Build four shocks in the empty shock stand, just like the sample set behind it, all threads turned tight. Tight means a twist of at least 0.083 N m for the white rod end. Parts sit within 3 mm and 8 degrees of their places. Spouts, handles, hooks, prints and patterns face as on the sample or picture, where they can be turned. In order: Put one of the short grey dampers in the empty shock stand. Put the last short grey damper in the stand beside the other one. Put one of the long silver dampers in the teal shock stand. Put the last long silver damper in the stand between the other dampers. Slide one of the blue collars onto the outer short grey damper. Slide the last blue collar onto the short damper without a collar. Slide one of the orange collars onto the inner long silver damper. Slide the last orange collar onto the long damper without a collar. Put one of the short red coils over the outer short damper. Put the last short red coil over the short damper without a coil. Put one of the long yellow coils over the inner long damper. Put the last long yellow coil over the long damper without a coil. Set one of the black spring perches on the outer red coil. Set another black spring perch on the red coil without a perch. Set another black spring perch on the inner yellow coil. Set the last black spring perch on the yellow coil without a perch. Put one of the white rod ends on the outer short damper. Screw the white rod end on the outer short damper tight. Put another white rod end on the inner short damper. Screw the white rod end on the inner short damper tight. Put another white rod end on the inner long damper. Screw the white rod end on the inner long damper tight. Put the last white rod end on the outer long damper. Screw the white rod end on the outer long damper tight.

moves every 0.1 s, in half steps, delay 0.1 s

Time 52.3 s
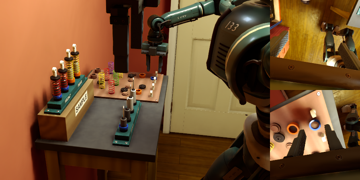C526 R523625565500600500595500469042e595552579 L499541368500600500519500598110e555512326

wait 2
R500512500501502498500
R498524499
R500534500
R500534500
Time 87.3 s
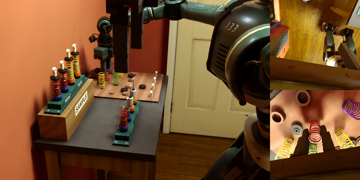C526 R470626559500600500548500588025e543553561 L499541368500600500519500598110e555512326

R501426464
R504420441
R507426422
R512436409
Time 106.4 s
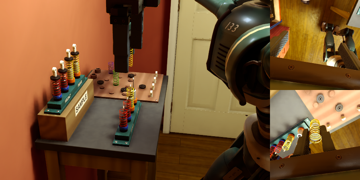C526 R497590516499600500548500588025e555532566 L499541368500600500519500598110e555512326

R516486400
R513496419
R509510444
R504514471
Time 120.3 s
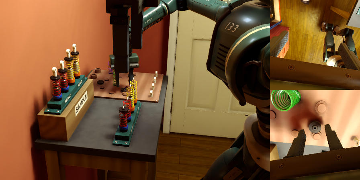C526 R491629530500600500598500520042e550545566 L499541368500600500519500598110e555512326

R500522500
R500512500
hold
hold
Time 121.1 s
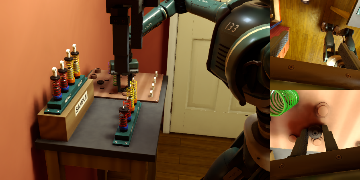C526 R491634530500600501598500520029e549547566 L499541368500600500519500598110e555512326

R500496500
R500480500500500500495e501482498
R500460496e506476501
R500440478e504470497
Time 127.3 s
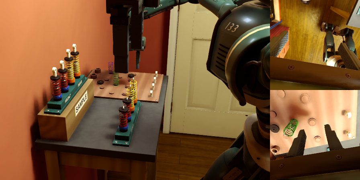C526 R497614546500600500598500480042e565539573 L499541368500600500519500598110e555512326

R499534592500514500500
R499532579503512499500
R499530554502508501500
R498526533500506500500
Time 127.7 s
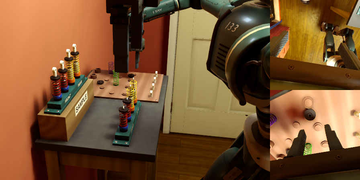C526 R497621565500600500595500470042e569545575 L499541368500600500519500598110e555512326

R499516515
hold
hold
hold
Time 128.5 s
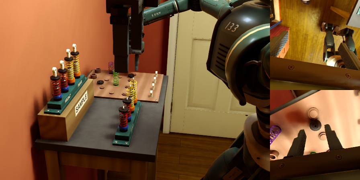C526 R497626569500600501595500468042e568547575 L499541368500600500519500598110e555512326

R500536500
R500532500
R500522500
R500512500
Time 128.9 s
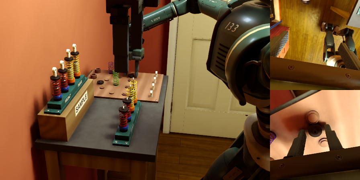C526 R497633569500600501595500468042e567549575 L499541368500600500519500598110e555512326

hold
R500500500
hold
R500498500500500500484
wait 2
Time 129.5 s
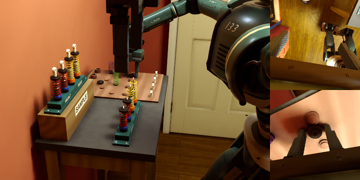C526 R497634569500600501595500468042e566549575 L499541368500600500519500598110e555512326

hold
R500498500500500500495
R501482498
R499462493
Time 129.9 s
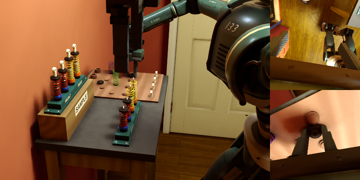C526 R497633569500600501595500468028e566549575 L499541368500600500519500598110e555512326

R500446475
R500440453e509474500
R500438430e499474497
R501442417e492472494
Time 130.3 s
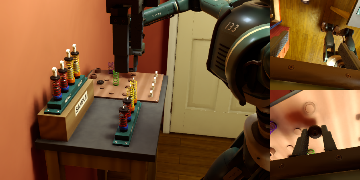C526 R497623564500600501595501468028e568546575 L499541368500600500519500598110e555512326

R501446408e487472491
R502452406
R501454403
R499456402
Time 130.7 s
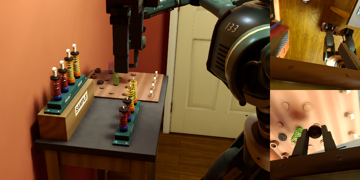C526 R497612546500600501595500468028e566540573 L499541368500600500519500598110e555512326

R500456401
R502458402e458466471
R500460401
R500462401
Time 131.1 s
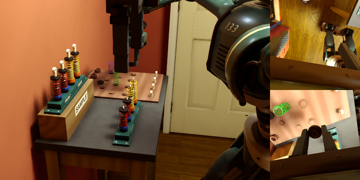C526 R498603525500600501595500468028e558534568 L499541368500600500519500598110e555512326

R501464399
R500466401
R499468398e451466447
R499472398499498502500e452466441
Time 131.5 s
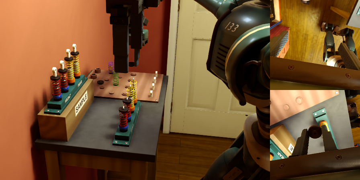C526 R498595504500600501595500468028e548528560 L499541368500600500519500598110e555512326

R498480404e453474439
R497490415e457484444
R497504442
R499512463
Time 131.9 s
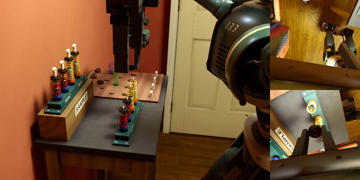C526 R498591484500600501595500468028e538522547 L499541368500600500519500598110e555512326

R499510484
hold
hold
hold
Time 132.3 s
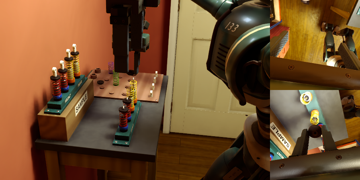C526 R498593479500600500595500469028e535523544 L499541368500600500519500598110e555512326

R499516502
R499532502
R499540502
R500536500
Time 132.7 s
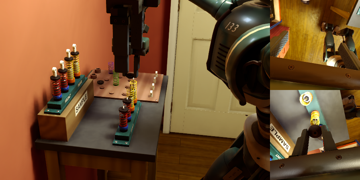C526 R498597480500600500595500468028e534524544 L499541368500600500519500598110e555512326

R500532500
R500526500
R500526500
R502526501
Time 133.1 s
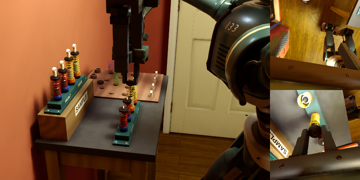C526 R498603480500600500595500469028e533527544 L499541368500600500519500598110e555512326

R501524503
R499518502
hold
R500504500
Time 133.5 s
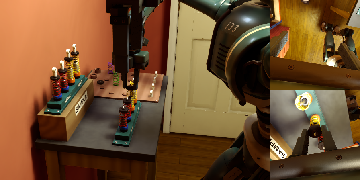C526 R498607480500600500595500469028e532530544 L499541368500600500519500598110e555512326

hold
hold
R500504500500500500514
hold
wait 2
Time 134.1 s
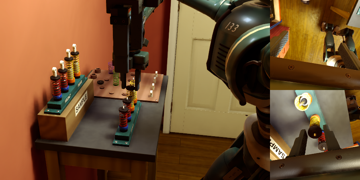C526 R498608480500600500595500469041e532530544 L499541368500600500519500598110e555512326

R499488502
R496472503500502500500
R489460517
R479462541500504500500e523484521
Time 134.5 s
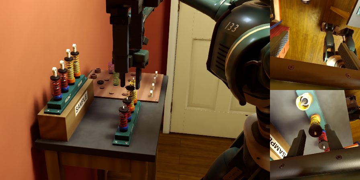C526 R498605480500600500595500468042e532529544 L499541368500600500519500598110e555512326

R465478567500506500500e528494533
R456498588500506500500e529510540
R453518598500506500500e524524540
R454530600500506500500e522528536
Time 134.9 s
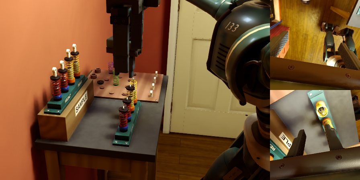C526 R491600492500600500594500465042e538528550 L499541368500600500519500598110e555512326

R454536600500508500500e515530528
R453538598500508500500e511530522
R453540598500506500500
R453540598500506500500
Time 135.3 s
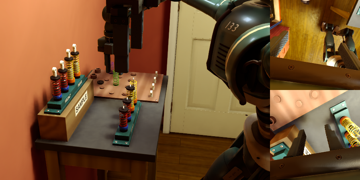C526 R481607513500600499592500460042e541534556 L499541368500600500519500598110e555512326

R453540598502508501500
R454542596502508501500
R457542590502506501500
R458540584500506500500
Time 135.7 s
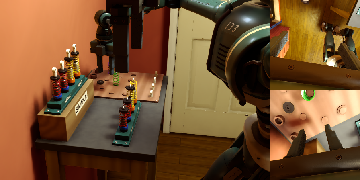C526 R471616534500600500589500455042e540542558 L499541368500600500519500598110e555512326

R466536568
R476530546502504501500
R485518524
R494508508
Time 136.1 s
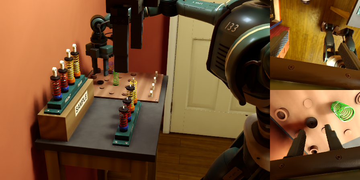C526 R464624548501600500588499452042e537549555 L499541368500600500519500598110e555512326

hold
R500500500
hold
R500506500
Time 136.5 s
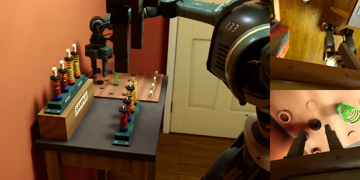C526 R464625549500600500588500452042e536550555 L499541368500600500519500598110e555512326

R503518499499500502500
R503530499
R503536499
R498534499
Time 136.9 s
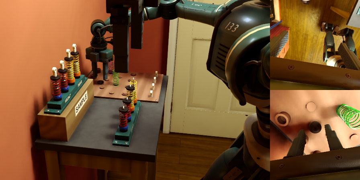C526 R464629549499600500588500452042e536551555 L499541368500600500519500598110e555512326

R500528500
R500516500
R500508500
R500502500
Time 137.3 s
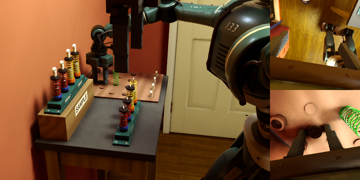C526 R464634549499600500588500452042e535554554 L499541368500600500519500598110e555512326

hold
hold
R500500500500500500483
R500500500
hold
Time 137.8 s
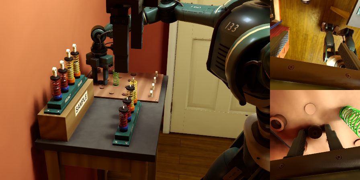C526 R464634549499600500588500452039e535554554 L499541368500600500519500598110e555512326

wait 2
R500500500500500500495
R500490500
R501472498
R508450489e509462509
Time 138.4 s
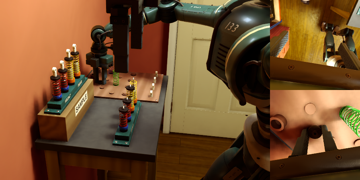C526 R464634549500600500588500452029e535554554 L499541368500600500519500598110e555512326

R519434472e518452516
R530428452e527452521
R539432439e528454519
R545436431e526456516
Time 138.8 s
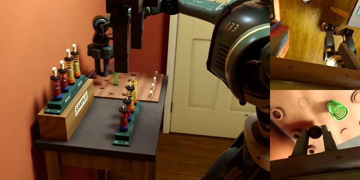C526 R467621544499600500588501452029e539545558 L499541368500600500519500598110e555512326

R551438425499500497500e524456510
R550442422
R550444422
R550444422
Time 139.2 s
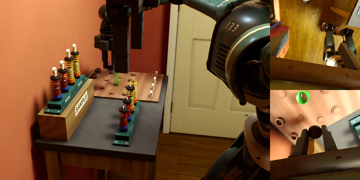C526 R477608529500600500588500452029e544536560 L499541368500600500519500598110e555512326

R552446421
R552448419
R552452419
R551462420e496468482
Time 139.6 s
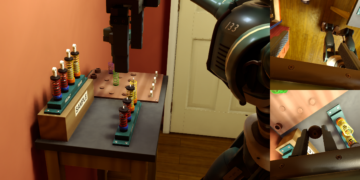C526 R488597512500600500588500452029e547530559 L499541368500600500519500598110e555512326

R550476427e493470478
R541492440
R527508458
R514512478
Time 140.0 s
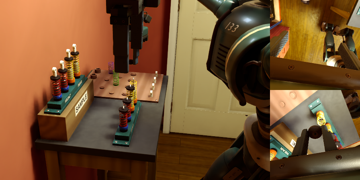C526 R499591497500600500588500452029e546524555 L499541368500600500519500598110e555512326

R505508491
hold
hold
hold
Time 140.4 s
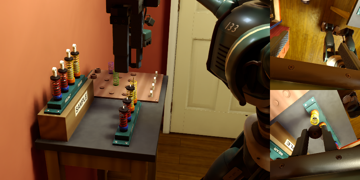C526 R501593494500600500588500452029e544524555 L499541368500600500519500598110e555512326

R499516502
R499532502
R500540500
R500538500
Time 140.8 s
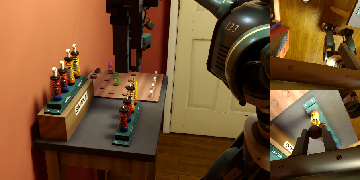C526 R500597494500600499588499452029e544525555 L499541368500600500519500598110e555512326

R502534501
R499526502
R500526500
R500526500
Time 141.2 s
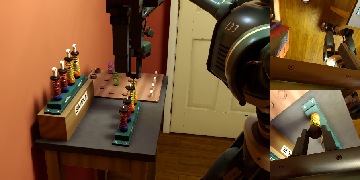C526 R500603495500600499588499452029e542528555 L499541368500600500519500598110e555512326

R500524500
R500518500
R500510500
hold
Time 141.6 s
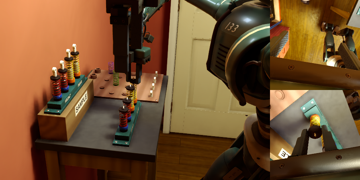C526 R500608495500600499588500452029e541531555 L499541368500600500519500598110e555512326

R500502500
hold
R500502500500500500513
hold
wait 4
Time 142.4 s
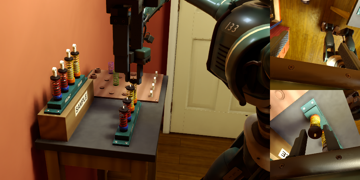C526 R500608495500600500588500452041e541531555 L499541368500600500519500598110e555512326

R500496500
R500484500500498500500
R502470505500496500500e512482504
R512470520500490500500
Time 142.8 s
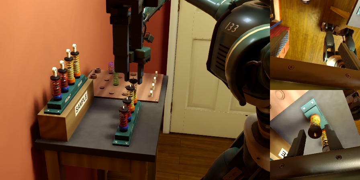C526 R501607495500600500588500452042e541530555 L499541368500600500519500598110e555512326

R526482536500486500500
R540506553500482500500
R547528565501478498484
R551550567501474498500
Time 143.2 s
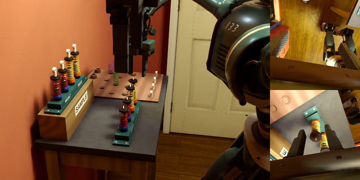C526 R505603501500600500592500461042e548529561 L499541368500600500519500598110e555512326

R550562564501474498500
R543564556500476500500e550534533
R534558547500478500500
R524546531500484500500e532534521
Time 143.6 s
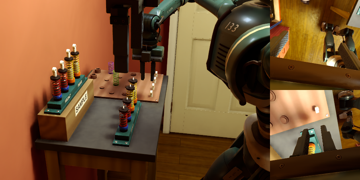C526 R515615515500600500598500478026e561537570 L499541368500600500519500598110e555512326

R515534519500490500500e517534511
R505518507e508520506
R501506503502498501500
hold
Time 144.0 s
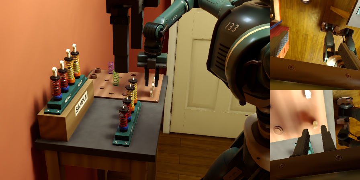C526 R518622520500600500599500486026e565543573 L499541368500600500519500598110e555512326

hold
R500520500499502497500
R501538498499504497500
R501542498
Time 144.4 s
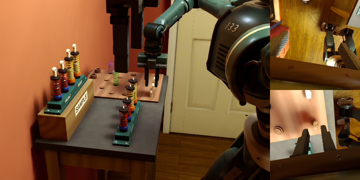C526 R518624520500600500599500486026e565544573 L499541368500600500519500598110e555512326

R500532500
R500518500
R500508500
hold
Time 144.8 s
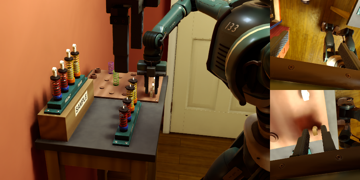C526 R519631519501600500599499485026e563546573 L499541368500600500519500598110e555512326

hold
R500500500500500500474
hold
hold
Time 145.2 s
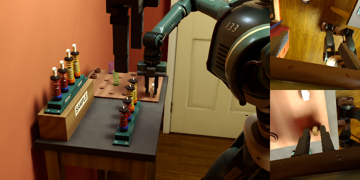C526 R518631519501600500599499485018e563546573 L499541368500600500519500598110e555512326

hold
hold
hold
R500496500
R501478498500498500500
